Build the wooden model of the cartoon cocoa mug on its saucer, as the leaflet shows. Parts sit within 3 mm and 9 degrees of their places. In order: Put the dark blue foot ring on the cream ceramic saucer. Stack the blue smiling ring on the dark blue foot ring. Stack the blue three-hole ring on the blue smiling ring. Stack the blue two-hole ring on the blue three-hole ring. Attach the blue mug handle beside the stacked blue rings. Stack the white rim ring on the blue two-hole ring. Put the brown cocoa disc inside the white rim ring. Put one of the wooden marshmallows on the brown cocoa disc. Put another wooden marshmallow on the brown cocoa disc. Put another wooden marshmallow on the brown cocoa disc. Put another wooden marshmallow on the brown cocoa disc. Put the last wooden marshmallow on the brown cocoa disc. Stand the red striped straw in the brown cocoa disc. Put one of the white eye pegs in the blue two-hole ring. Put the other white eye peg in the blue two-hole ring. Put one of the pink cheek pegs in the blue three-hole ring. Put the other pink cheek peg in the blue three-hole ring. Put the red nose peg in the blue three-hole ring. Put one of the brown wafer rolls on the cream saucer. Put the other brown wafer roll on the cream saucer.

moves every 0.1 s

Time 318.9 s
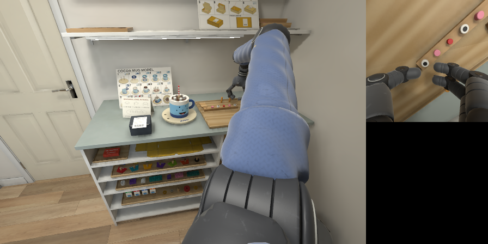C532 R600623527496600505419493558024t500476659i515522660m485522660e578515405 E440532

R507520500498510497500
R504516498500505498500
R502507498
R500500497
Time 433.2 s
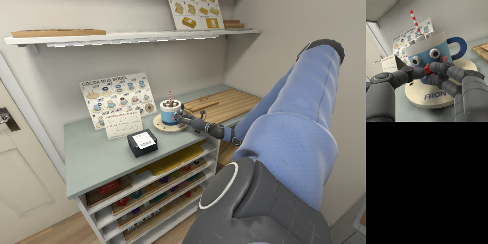C532 R499623459419501559553544572003t500486659i515515660m485508659e613526388 E440532

hold
hold
R501499497
R503499495
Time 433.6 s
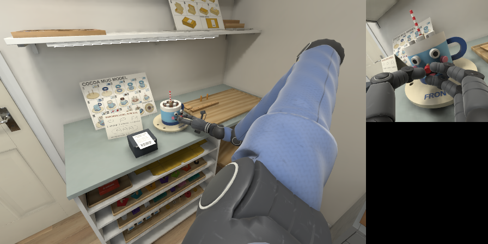C532 R499623459419501559553544572002t500486659i515515660m485507659e613526388 E440532

R503498495
R502498497
hold
hold
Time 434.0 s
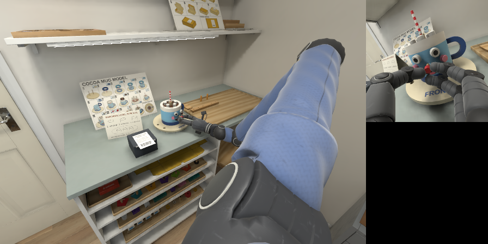C532 R500623458419501559553544572002t500486659i515515660m485507659e613525388 E440532

hold
R500498499500501500500
R499498499499502499500
R498497500499503498500
R498498500499503498500
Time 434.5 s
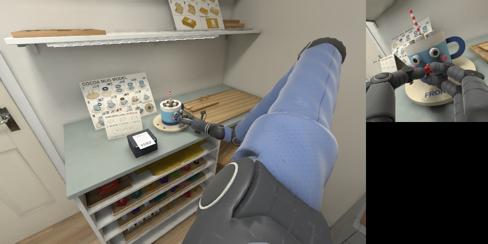C532 R499623458421503561556544570002t500486659i515515660m485507659e613524388 E440532

R498498500499502499500
R497498501499501499500
R496498502
R496498502
